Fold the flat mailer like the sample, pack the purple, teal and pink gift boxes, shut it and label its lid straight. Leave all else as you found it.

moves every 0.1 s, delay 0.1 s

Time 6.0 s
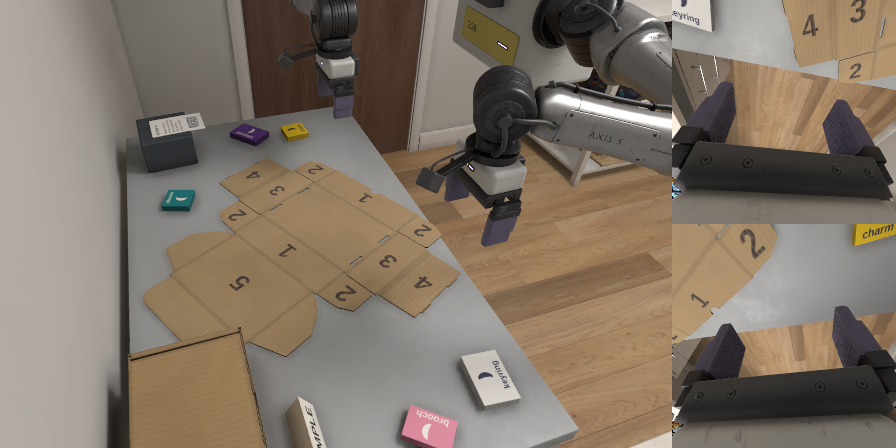C542 R501625489500600500467500595094e485587569 L552617385500600500467500594094e633582376

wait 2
R500501500e500499500 L500501500e501496500
Re501496501 Le501491500
Re501494501 Le502487500
Re501493501 Le502485500
Re501494501 Le501485500
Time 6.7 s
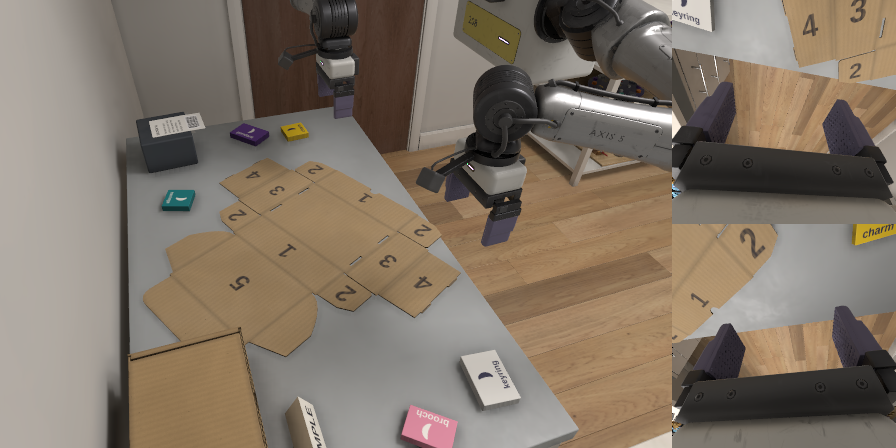C542 R501625489500600500468500595094e485585569 L552617385500600500467500594094e633579376

Re502493501 Le501486500
Re502491501 Le501484500
Re502490501 Le500482500
Re502492501 L500500500e500484500
R500500500e502493500 Le500489500
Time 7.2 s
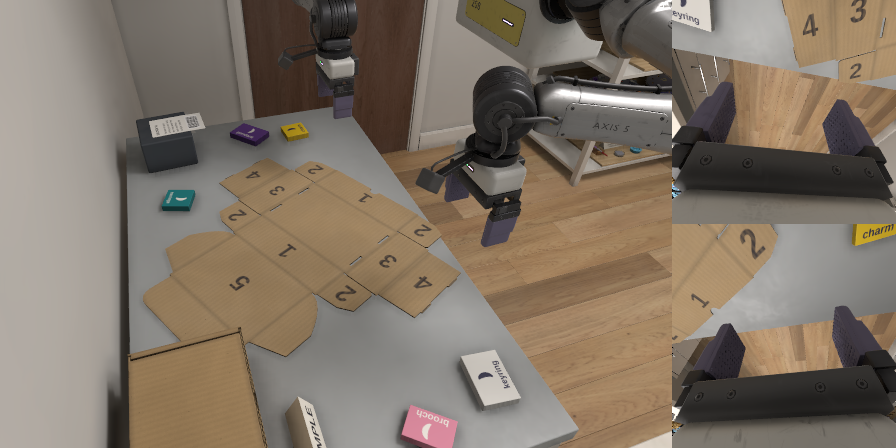C542 R501625489500600500468500595094e486581569 L552617385500600500467500594094e633570376

R500499500e501495500 L500499500
hold
hold
hold
hold
L500500500
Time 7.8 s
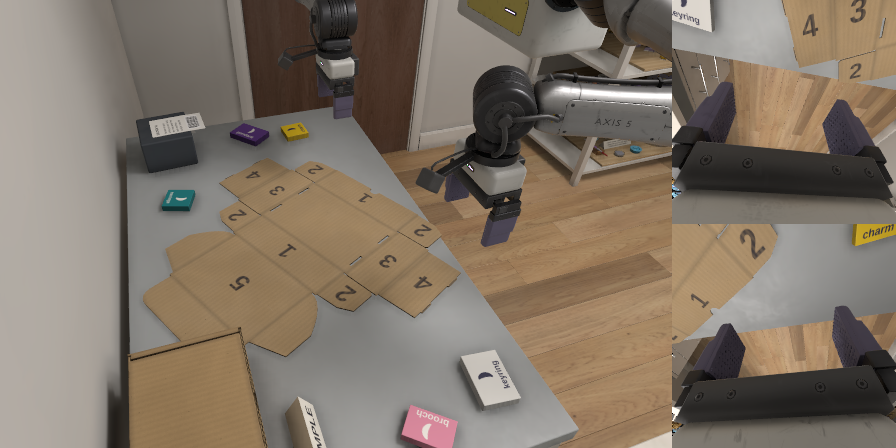C542 R501625489500600500468500595094e487579569 L552617385500600500467500594094e633567376

hold
B504500505
B513500519
B526499537
B537499552
B545497562
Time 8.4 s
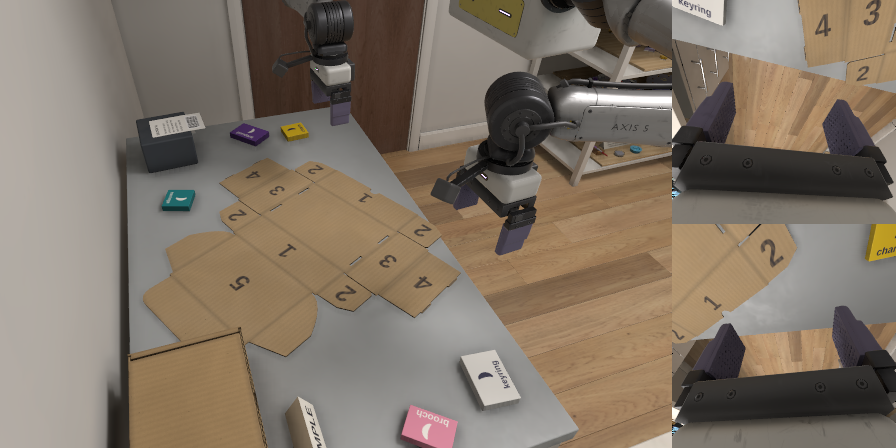C542 R497626479500600500461500592094e479579561 L556617380500600500460500592094e636567376

B547495565
B544493562
B537492553
B526493539
B513497521
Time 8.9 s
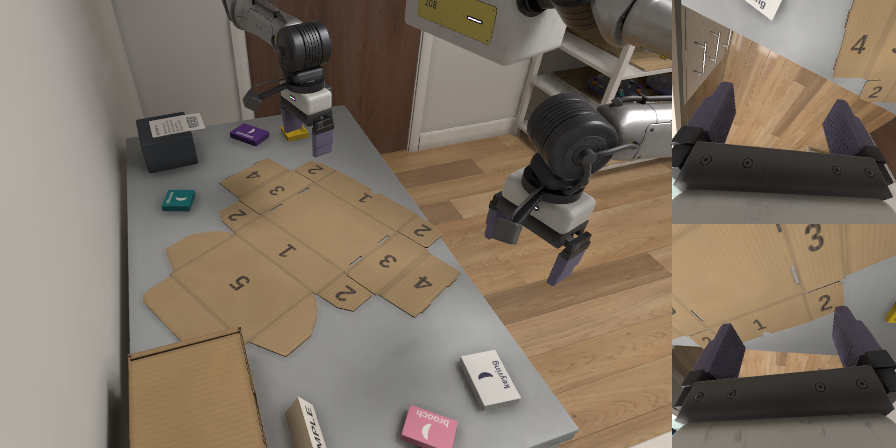C542 R487625450500600500442500581094e452579526 L566617366500600500441500581094e647567380

hold
hold
hold
hold
hold
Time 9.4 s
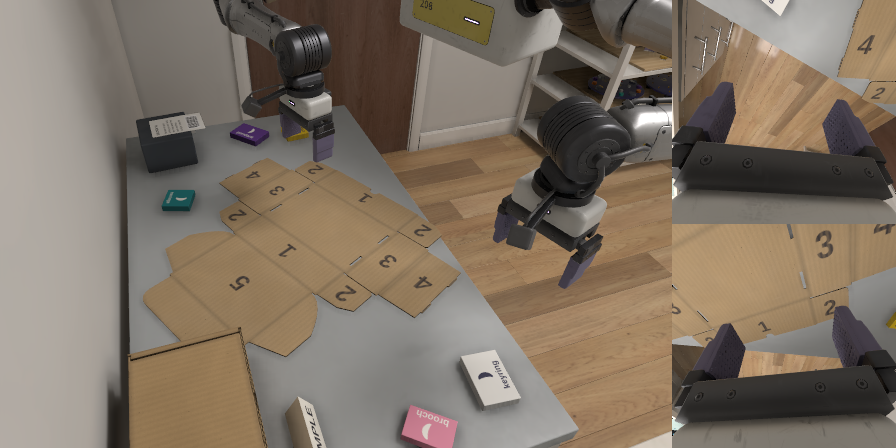C542 R488625448500600500440500580094e449579520 L568617365500600500440500580094e648567382

hold
hold
hold
hold
hold
R498504511500499500460 L496506513500499500460
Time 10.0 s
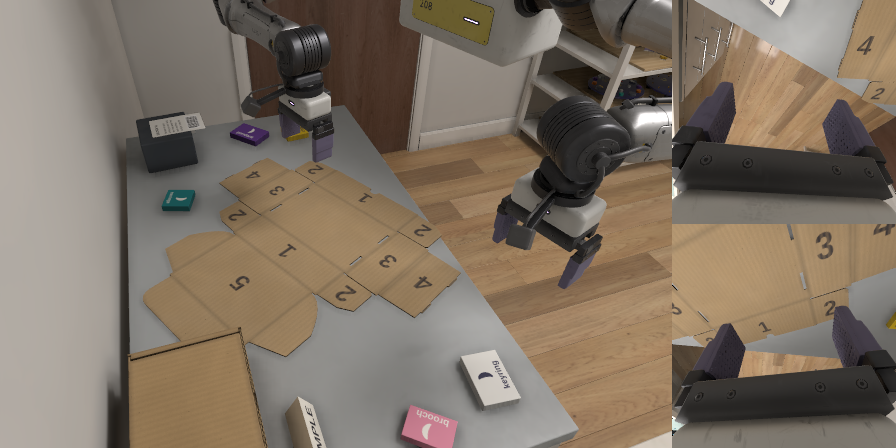C542 R487625448500600500440500580094e449579520 L568617365500600500440500580094e648567381

R496508522500497500460 L491512526500498500460
R494512530500496500460 L487518541500496500460
R493512533500495500500 L484521548500495500500
R493514536500495500460 L483523551500495500460
R492516539500495500460 L483523553501495500460
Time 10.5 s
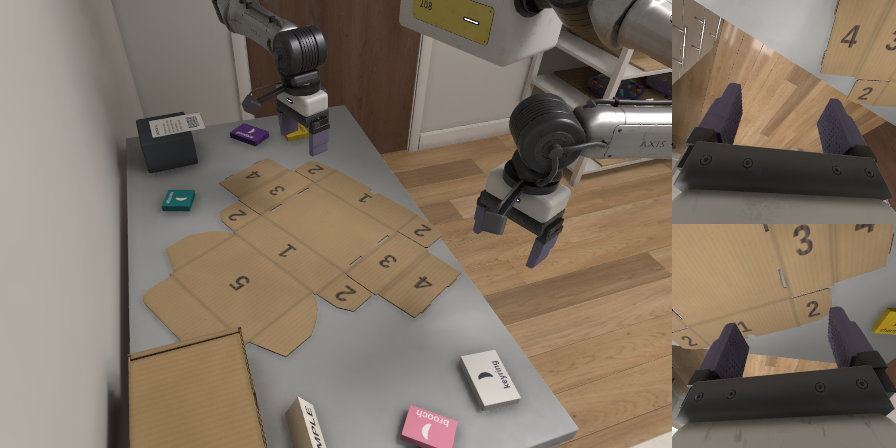C542 R485630459500600500436500577081e446581531 L563623380500600500436501577076e645573380

R492519540501495500460 L483523554501495500460
R493522537501495500460 L483524552500495500460
R494523529500496500460 L484529547500496500460
R495523522500497500460e500506523 L487533539500497500460
R497523514500498500464e501506514 L492533525501498500500
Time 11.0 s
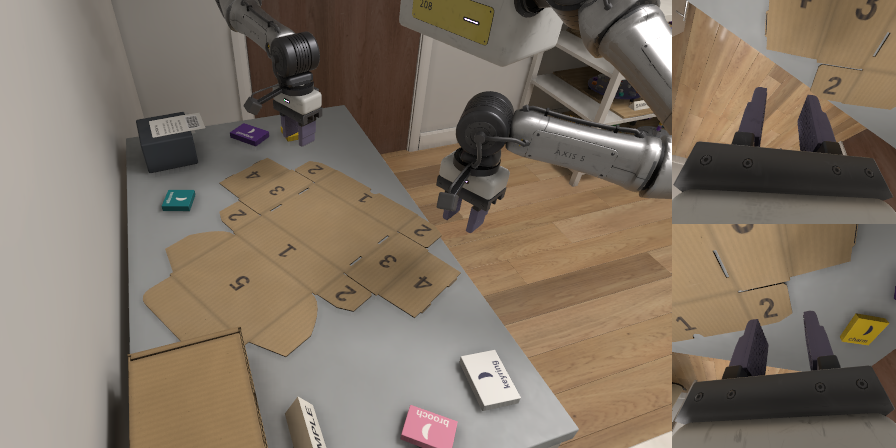C542 R482639477500600500429500571040e443586550 L555635405500600500430500571036e631593381

R499522508 L496529511
R500514503 L500518502500499500500
hold
hold
hold
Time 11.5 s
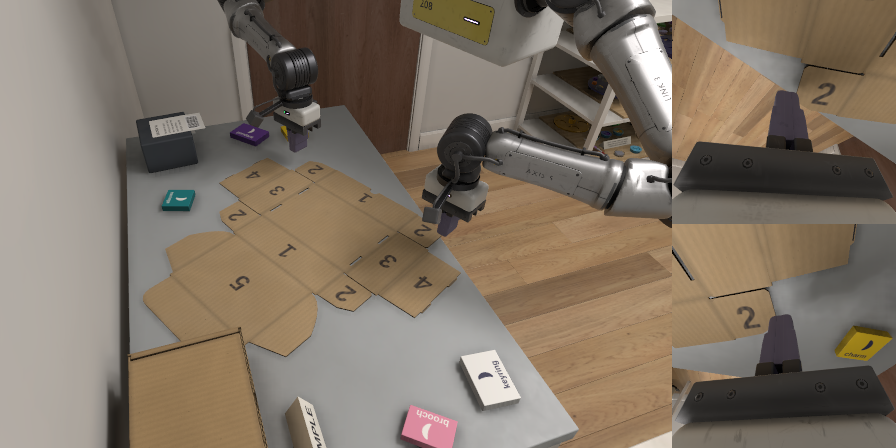C542 R481649483500600500428500569000e444588555 L552649415500600500427500569000e628602384

hold
R500512500 L499511500
R500523500 L499522500
R500524500 L500524501500501500500
R500517500 L500518500
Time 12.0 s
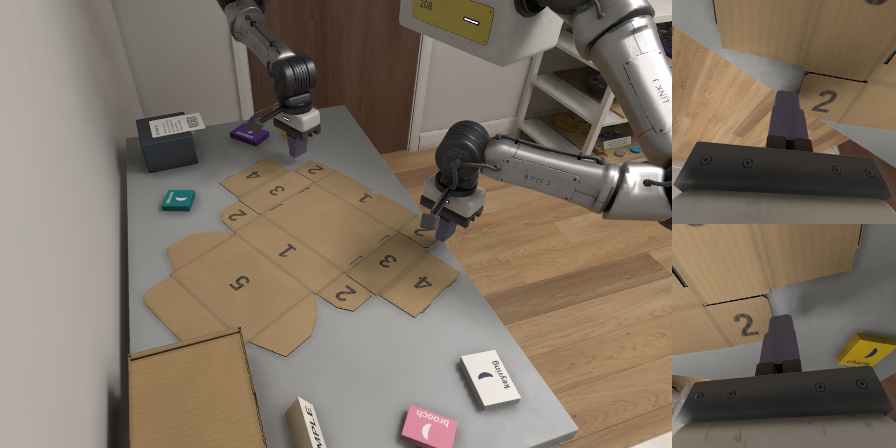C542 R480653483500600500428500569000e445591554 L552653414500600500427500569000e628604385

R499513500 L499513499
R500510500 L499509500
L500505501
R501504500
hold
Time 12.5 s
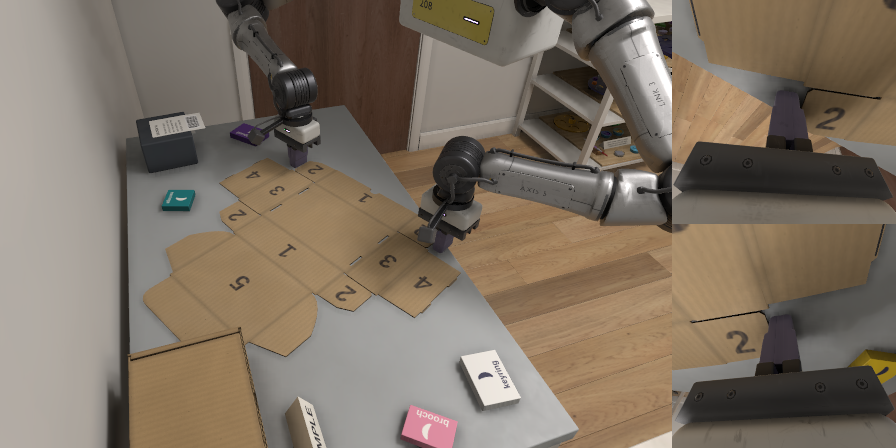C542 R480659483500600500428500569000e446594554 L552659414500600500428500569000e628606386

hold
R505503496 L496503504
R508502493 L493502508
R508502493 L493501508
R505501497
R504497497 L497496504
R505491497 L496491505
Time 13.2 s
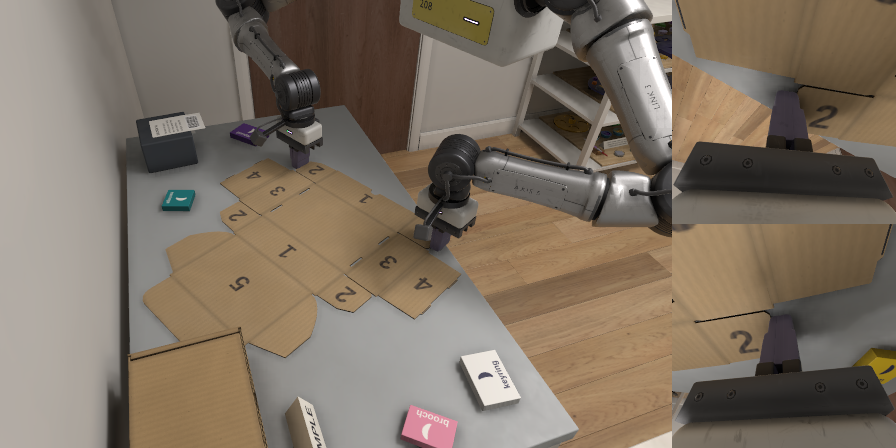C542 R482659482499600501428499569000e446595552 L551659415501600499428502569000e626607386

R505486496 L495486505
R506484494e497491494 L494484506
R507484493 L494485506
R507486494 L494487506
R502494499 L499494501
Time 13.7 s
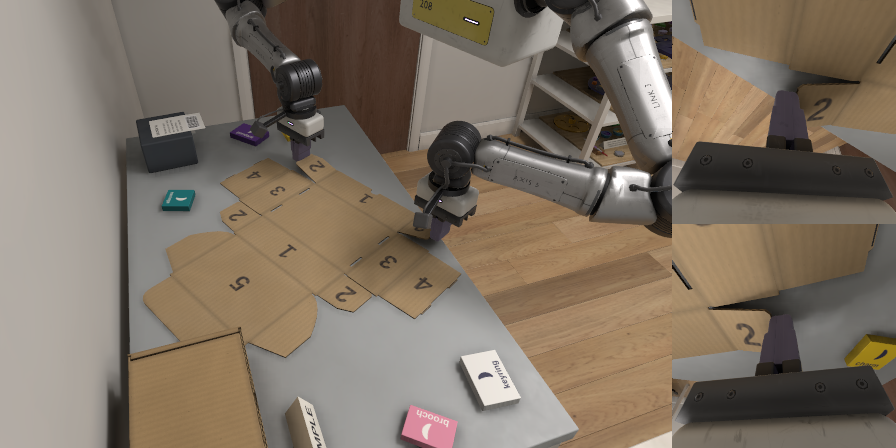C542 R482652481499600501428498569000e445591551 L550652417501600499428502569000e625606385

R495503505 L506503495
R493512508 L509512493
R494517507 L507517494
R496517503 L503517497e505499501
R498513501 L501513499
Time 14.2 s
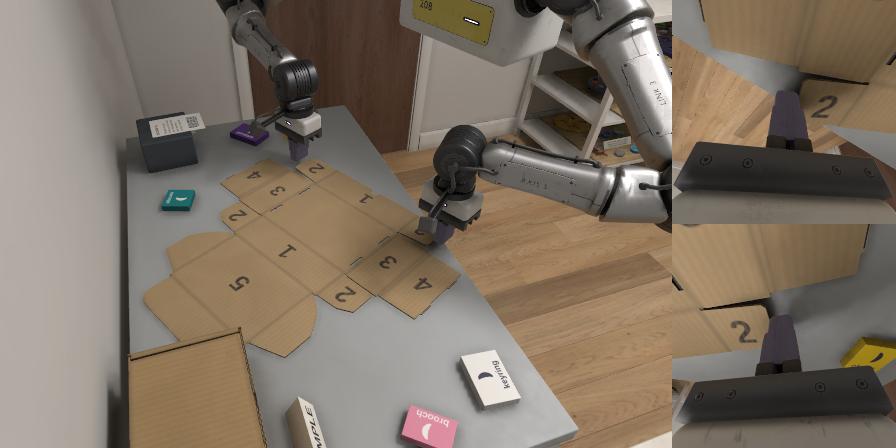C542 R481654482500600500428500569000e445592554 L552654415500600500428500569000e628605385

R501507499 L498506501
R503502498 L497502503
R505500496 L495500504
R506500494 L494500505
R505499495 L495498504
